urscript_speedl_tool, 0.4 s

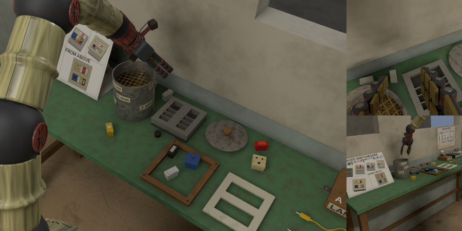R -8 830 1057, 47 80 37, 60 2 -80, 56. Camera 1056, 3 71 70, 100 -5 0

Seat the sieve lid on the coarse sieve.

speedl(in_tool([0.044, 0.221, 0.138, -0.16, 0.03, 0.19]), a=5)
rq_move(147)
